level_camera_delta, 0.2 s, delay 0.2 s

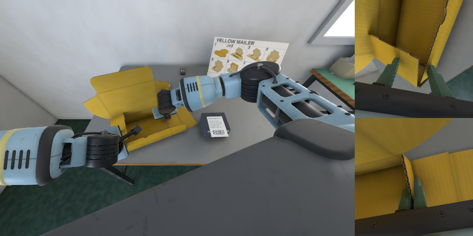R -75 518 408, -15 92 36, 92 0 39, 3. L -232 448 232, -23 80 55, 32 59 -74, 56. Base. Head -21 52. Camera 539, 0 79 61, 100 0 0

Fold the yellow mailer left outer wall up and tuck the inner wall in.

R499512498499498499497 L509515508465512497495 B500500500
